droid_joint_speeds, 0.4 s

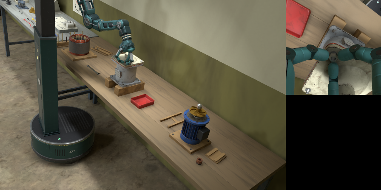R joints 64 24 85 -11 -70 -164, 283 -455 229, 0 0 -100, -18 98 0, 18, tips 0 -17 137, 15 9 136, -15 9 136. Torso joints 833. Base. Camera -478 -1921 986, 46 73 -51, 88 -46 13

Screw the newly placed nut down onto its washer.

[-0.12, 0.08, -0.15, -0.55, -0.22, 0.88, 0.95, 0.000, 0.013, 0.000, -0.012, -0.008, 0.000, 0.013, -0.008, 0.000, 0.000, 0.000, 0.000, 0.000]
